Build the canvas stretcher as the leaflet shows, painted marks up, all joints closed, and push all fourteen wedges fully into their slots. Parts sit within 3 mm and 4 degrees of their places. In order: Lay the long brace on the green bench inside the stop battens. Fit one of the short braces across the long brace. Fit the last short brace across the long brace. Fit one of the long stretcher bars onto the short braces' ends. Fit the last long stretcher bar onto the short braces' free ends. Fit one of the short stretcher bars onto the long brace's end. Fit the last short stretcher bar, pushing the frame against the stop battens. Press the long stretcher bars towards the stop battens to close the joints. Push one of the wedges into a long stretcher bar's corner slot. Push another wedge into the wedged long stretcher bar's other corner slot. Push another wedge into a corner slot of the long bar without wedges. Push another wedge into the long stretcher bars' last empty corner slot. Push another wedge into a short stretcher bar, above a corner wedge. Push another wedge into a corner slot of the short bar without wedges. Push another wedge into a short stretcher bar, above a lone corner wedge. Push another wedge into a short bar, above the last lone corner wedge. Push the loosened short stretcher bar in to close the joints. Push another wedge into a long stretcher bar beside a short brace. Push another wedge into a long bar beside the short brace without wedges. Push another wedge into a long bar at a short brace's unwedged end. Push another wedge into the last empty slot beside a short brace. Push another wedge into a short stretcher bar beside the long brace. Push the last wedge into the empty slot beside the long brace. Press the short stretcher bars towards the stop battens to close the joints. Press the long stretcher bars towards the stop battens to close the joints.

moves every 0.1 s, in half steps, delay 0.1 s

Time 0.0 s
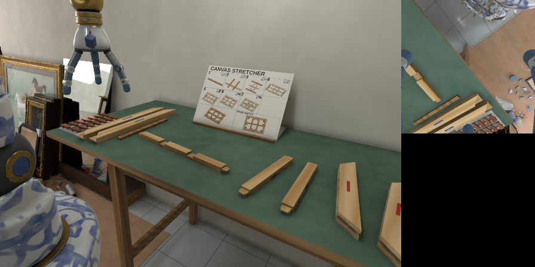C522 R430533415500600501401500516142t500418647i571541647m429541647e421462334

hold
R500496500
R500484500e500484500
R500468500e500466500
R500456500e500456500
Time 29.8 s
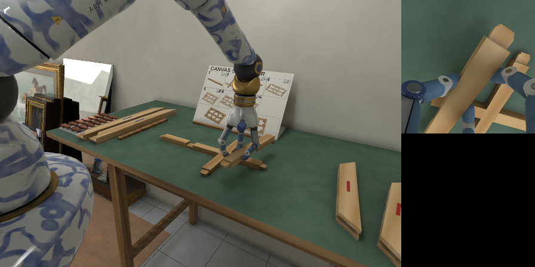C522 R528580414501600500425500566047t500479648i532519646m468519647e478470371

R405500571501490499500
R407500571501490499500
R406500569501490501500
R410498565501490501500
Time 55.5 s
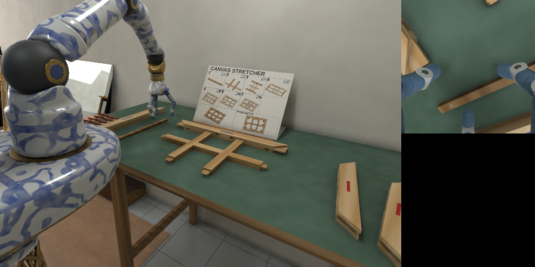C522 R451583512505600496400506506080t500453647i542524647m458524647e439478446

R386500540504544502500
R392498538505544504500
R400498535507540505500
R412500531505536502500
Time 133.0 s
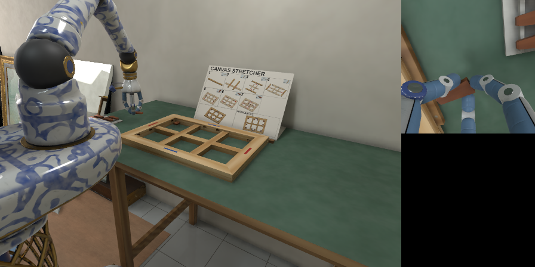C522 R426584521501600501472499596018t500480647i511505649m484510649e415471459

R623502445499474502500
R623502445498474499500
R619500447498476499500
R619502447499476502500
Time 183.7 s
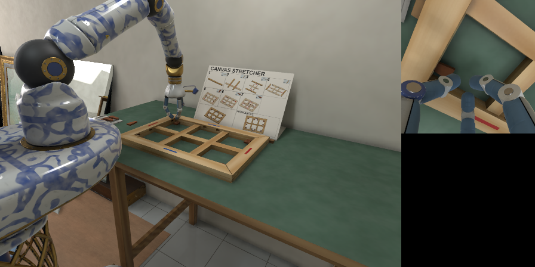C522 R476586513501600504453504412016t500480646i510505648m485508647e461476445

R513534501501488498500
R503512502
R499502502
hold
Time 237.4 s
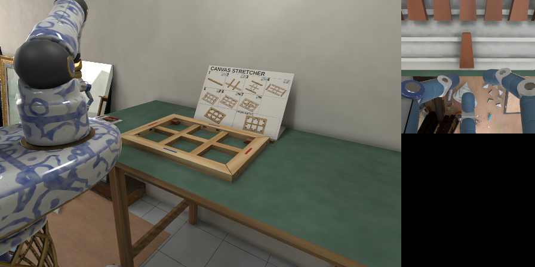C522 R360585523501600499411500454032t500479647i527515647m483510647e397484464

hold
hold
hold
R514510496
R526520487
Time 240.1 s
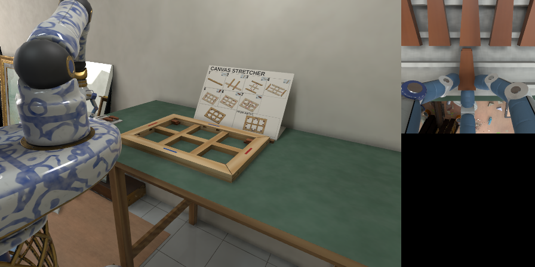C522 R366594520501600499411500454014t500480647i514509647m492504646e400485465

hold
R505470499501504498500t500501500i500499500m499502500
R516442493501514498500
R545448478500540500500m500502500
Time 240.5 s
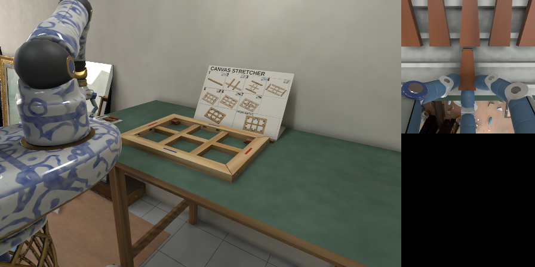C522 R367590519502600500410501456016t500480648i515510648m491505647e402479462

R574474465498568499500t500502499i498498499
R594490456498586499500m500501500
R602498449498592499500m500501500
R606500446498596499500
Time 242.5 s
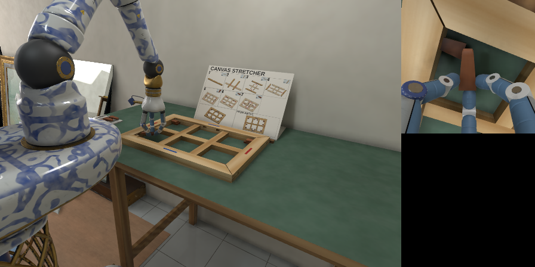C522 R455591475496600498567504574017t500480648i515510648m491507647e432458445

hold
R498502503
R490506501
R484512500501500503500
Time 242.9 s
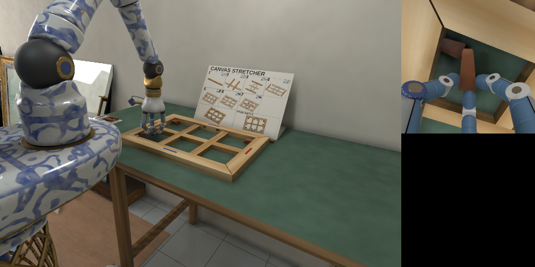C522 R455592475497600498567504575017t500480648i515510648m491507647e432458445

R483510501
R486506504
R488502505
R491502504
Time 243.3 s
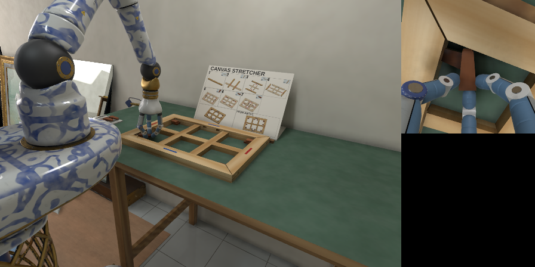C522 R451593475495600499567504575017t500480648i515510648m491507647e432459446

R492502505499500497500
R495502504497500494500
R495502504497500494500
R492502505
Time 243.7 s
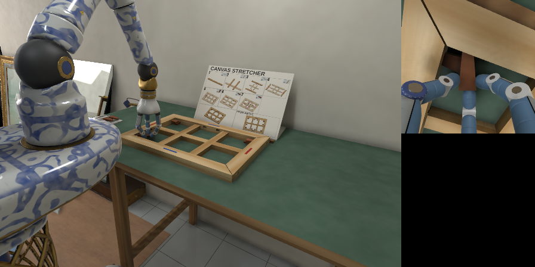C522 R450594475499600497567503574017t500480648i515510648m491507647e428459447

R494502503
R494502503
hold
R498500503
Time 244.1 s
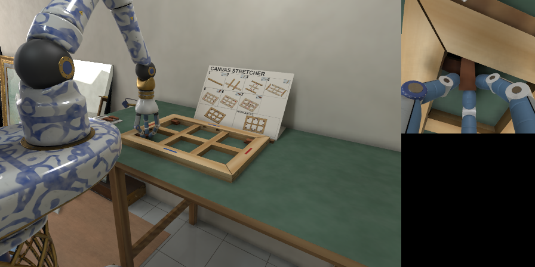C522 R449594475499600497567503574017t500480648i515510648m491507647e427459447

hold
hold
Rt500498500i502499500m500498500
hold
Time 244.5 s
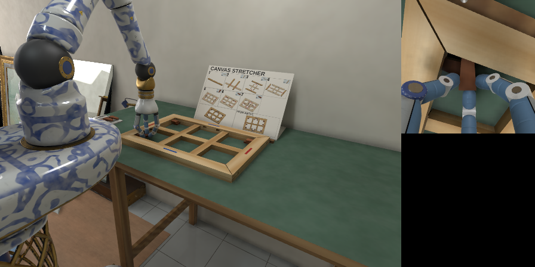C522 R449594475499600497567503574018t500479648i515510648m491507647e427459447

Ri502499500m501498500
Rt500499500i502499500
Ri501500500
Rt500501500i500501500m502499500
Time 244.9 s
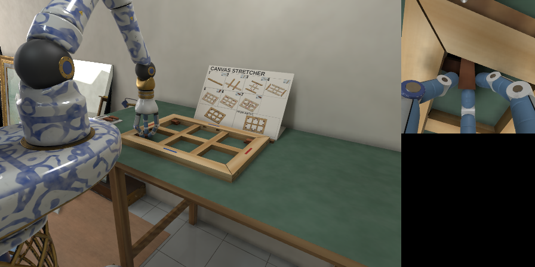C522 R449594475499600497567503574019t500477648i518509648m492505647e427459447

hold
Rt500501499
Rm501499499
hold
hold
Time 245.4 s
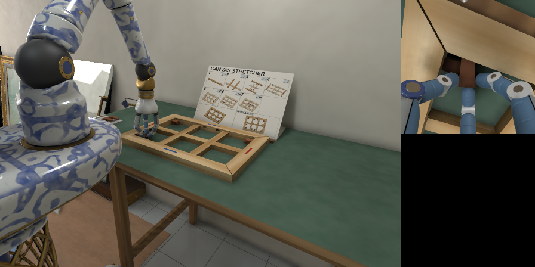C522 R449594475499600497567503574018t500478647i517510648m493504647e427459447

hold
R499488502i499499499m501499499
R502476501501500498500
R521484503504504498500m501499500
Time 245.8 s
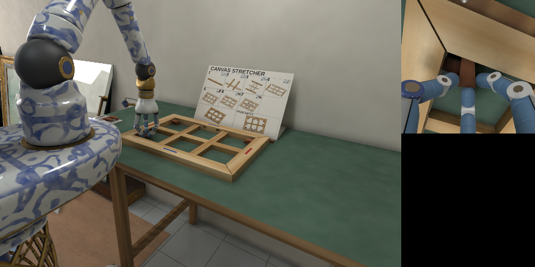C522 R449593475499600497567503574017t500478647i517510648m493504646e427458446

R541496510505508499500m500500501
R539500516503508499500t500501500
R525498517501508498500
R512498512
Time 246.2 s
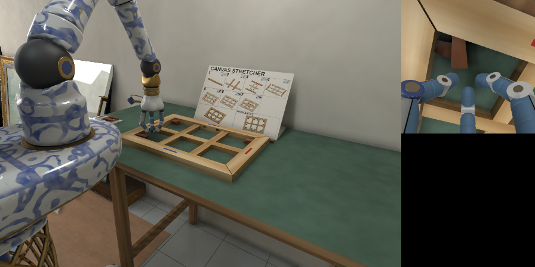C522 R456590477500600500570500571016t500479647i516509647m493504647e430458445

hold
R501502503
hold
R498502503
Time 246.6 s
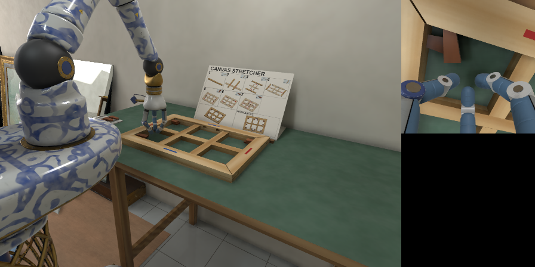C522 R457590478501600500571499570015t500479647i516509647m493504647e430458445

R496510500499500502500
R491518499
R493522500
R494520503
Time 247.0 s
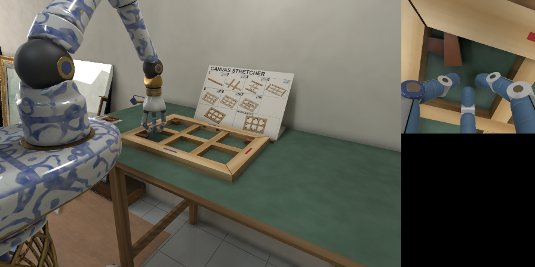C522 R456592478500600500571500570015t500479647i516509647m493504647e431460447

R494514503
R490506501
R489500498
R490500494
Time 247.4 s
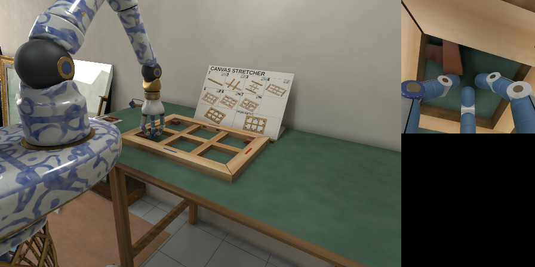C522 R455595477500600500571500570015t500480647i516509647m493504647e430460447

R490500494t500499500
R490500497
R492500498
R493500500
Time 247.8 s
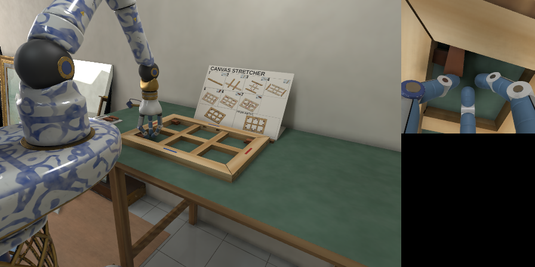C522 R453594476500600500571500570016t500479647i516509647m493504647e430459447

R494500503
R492500505
R494500506
R494500506
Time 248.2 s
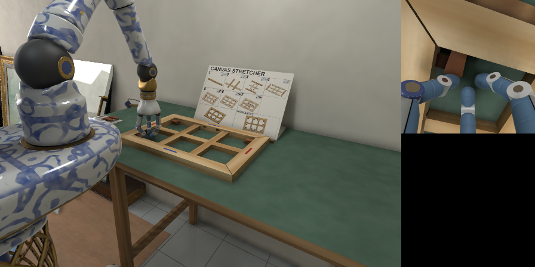C522 R451594476500600500571500570016t500479647i516509647m493504647e429459447

R494500506t500501500
hold
R501498503
R506492501
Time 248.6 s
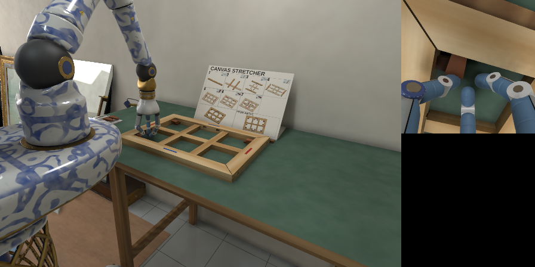C522 R451594476500600500571500570015t500480646i516509647m493504647e428459447

R512482500t500499500
R514474499
R510482499
R503494502
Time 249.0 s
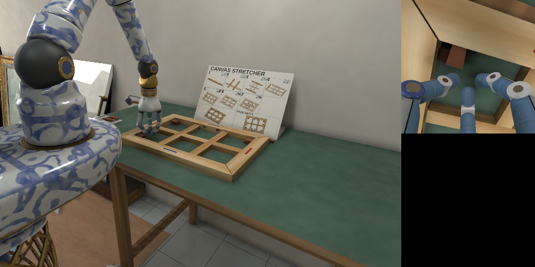C522 R453590476500600500571500570015t500479647i516509647m493504647e428457444

hold
hold
R484480519498494499500
R468462539498486499500
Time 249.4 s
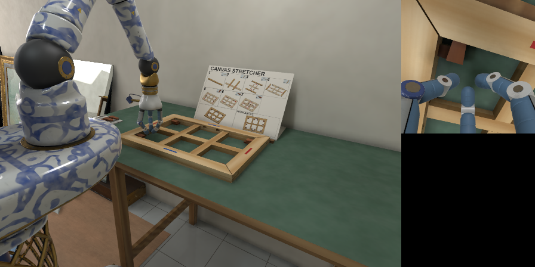C522 R453589476500600500571500570016t500479647i516509647m493504647e427456444

R446472563498478499500e454498508
R431492585500470500500e452518525
R420502597500466500500e455528534
R416502599498466499500
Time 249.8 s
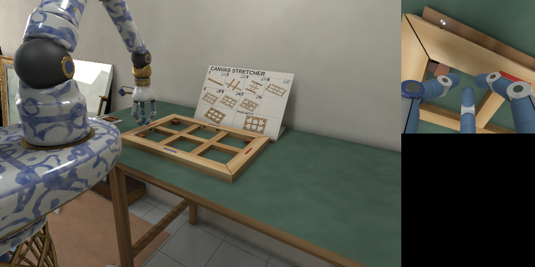C522 R443584488500600500559500580016t500479647i516509647m493504647e419456446

R416500599498466499500
R413502600500464500500
R413502600500464500500
R416502599500466500500
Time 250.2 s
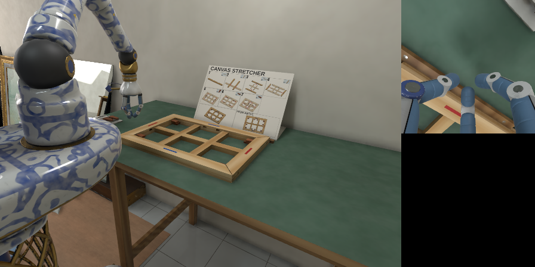C522 R424584509501600498536501593016t500479647i516509647m493504647e410465454

R424502590502468501500
R434504580502472501500
R442506570503476499500
R452510558503480499500
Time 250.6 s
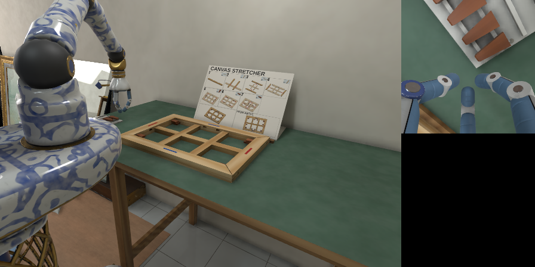C522 R406584530502600498511502599016t500479647i516509647m493504647e403480463

R471510534502488501500
R490506513
hold
hold
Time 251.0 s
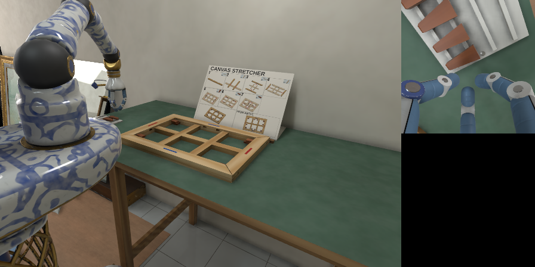C522 R400585535502600499504501600016t500479647i516509647m493504647e402485465

Ri505503500m493504500
hold
Rm493504500
Rm493504499
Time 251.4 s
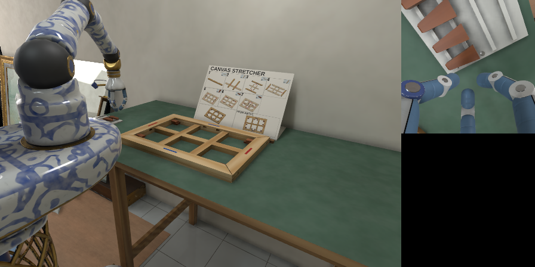C522 R400585535502600499504501600023t500479647i520511647m488507647e402484465

Rm493504499
Rm492505500
Rm490506501
Rm491505501
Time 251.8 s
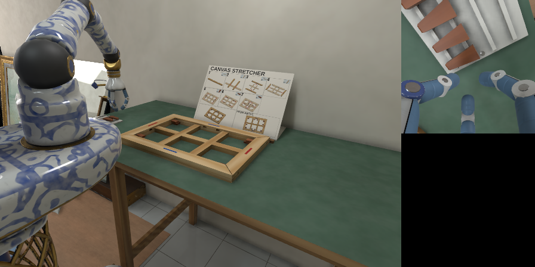C522 R400585535502600499504501600030t500479647i521512647m480511646e402484465

hold
Rm497502500
hold
hold
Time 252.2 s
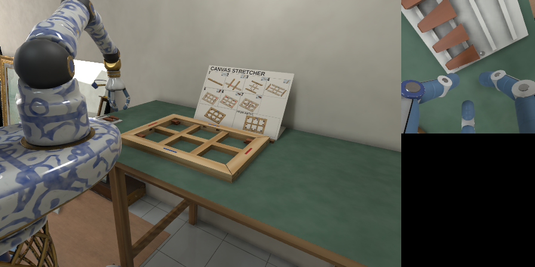C522 R401585535502600499504501600036t500479647i521512647m472516647e402484465

R486512496
R474522489
R470532487
R476534490
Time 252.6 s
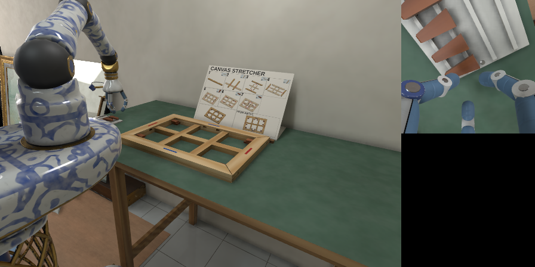C522 R397588533502600499504501600036t500479647i521512647m472516647e400484464

R486530496
R495522501
R501514503
R501510503
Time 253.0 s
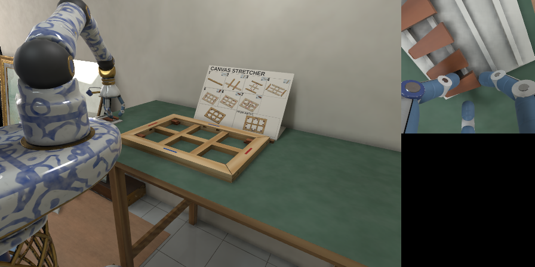C522 R395594532502600499504501600036t500479647i521512647m472516647e398487465

hold
R500502504
hold
hold
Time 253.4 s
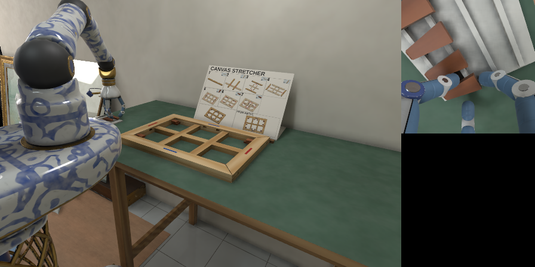C522 R395594532502600499504501600036t500479647i521512647m472516647e398488465

hold
Rt500504500i492495500m508495500
Ri493496501m508496501
Ri492496501m508495501
Ri492496499m510495499
hold
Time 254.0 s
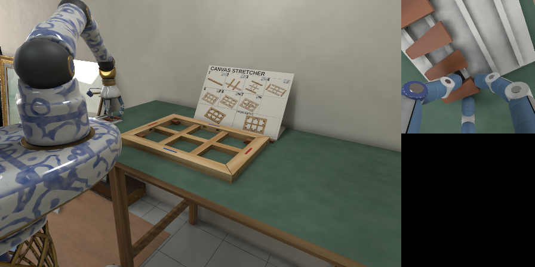C522 R395594532502600499504501600023t500483647i515508648m479512648e398488465

Ri494497498m508496498
Ri493495497m509494497
Rt500503499i490494496m511492496
Rt500504498i488494495m512491495
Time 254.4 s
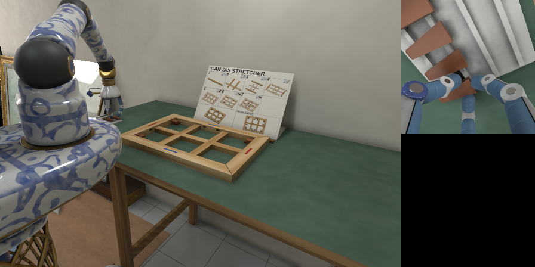C522 R395594532502600499504501600017t500481647i511505648m484509648e398487465

Rt500507497i486495493m513491494
Rt500509496i485496492m514491492
hold
R500496500t500503500i500501500m501501500
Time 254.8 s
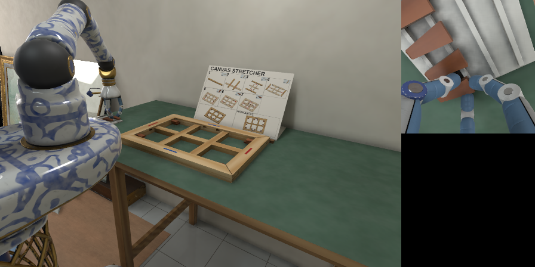C522 R395594532502600499504501600016t500480647i510504647m485508648e398488465

R504470498t500501500
R515444490500502500500
R545450466500504500500i498499499m502498499
R576472443497506501500
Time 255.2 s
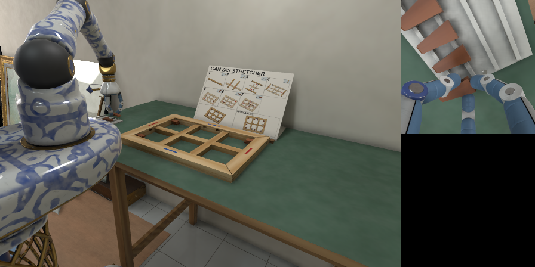C522 R397586530502600500505500600018t500480648i511506648m484510649e401478461

R595490426497508501500
R603500419498510499500e544442465
R605502416498510499500e545450466
R604502418497510501500e552458468
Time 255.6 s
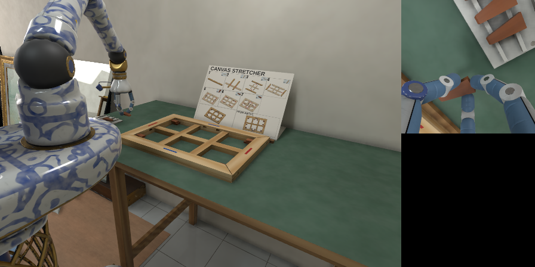C522 R418584514502600500511500599018t500480648i511505648m483509649e411465454

R604502418497508501500
R605502416498508499500
R606500414498510499500
R603500417497510501500
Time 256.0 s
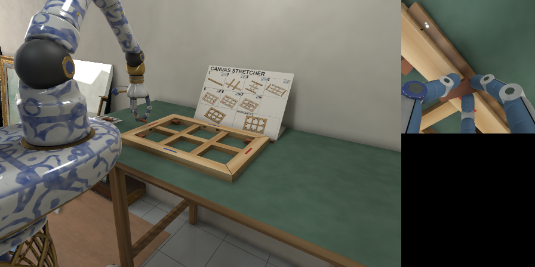C522 R438584498501600499517500599018t500480648i511505648m483509649e420460449

R604502418497510501500
R605502416498510499500
R605502416498510499500
R604500418497508501500
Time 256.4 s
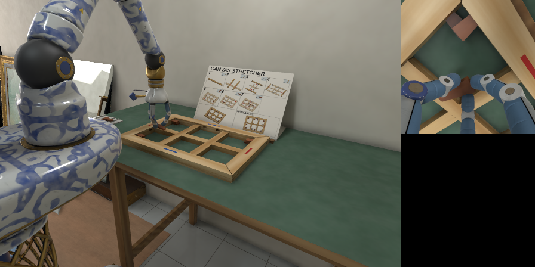C522 R462584479501600499524501597018t500480648i511505648m483509649e434455441

R604500418498508499500
R604502418500510500500
R602502418500510500500
R602502418498508499500
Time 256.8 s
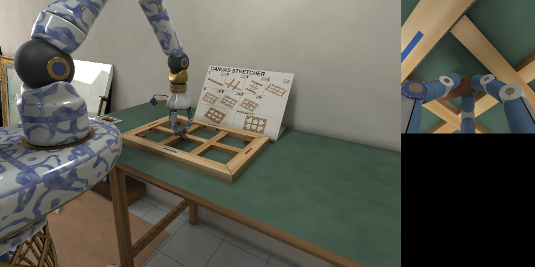C522 R485584461501600499530501595018t500480648i511505648m483509649e448455433

R595500426498508499500e551512469
R586500433498508499500e546514474
R577504441498506499500e543516474
R566510448500506500500e542520476
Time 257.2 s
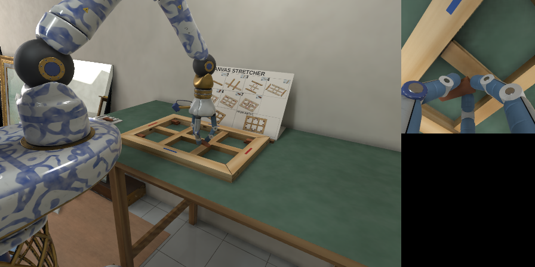C522 R506584444500600498536501593018t500480648i511505648m483509649e460457426

R546528465
R527544481499502497500
R510534494
hold
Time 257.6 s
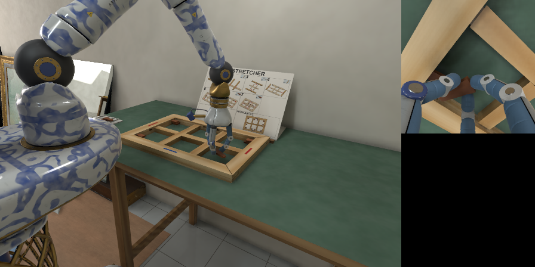C522 R517590435500600498539502592018t500480648i511505648m483509649e468463423

hold
hold
R505508499501498498500
R510514492500494496500
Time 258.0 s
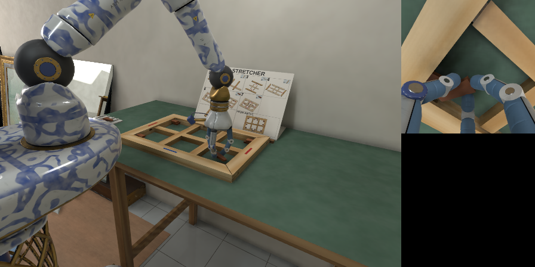C522 R517591435501600498539501592018t500480648i511505648m483509649e469464423

R511512490
R507506492
R506502494500500500500
R505500496
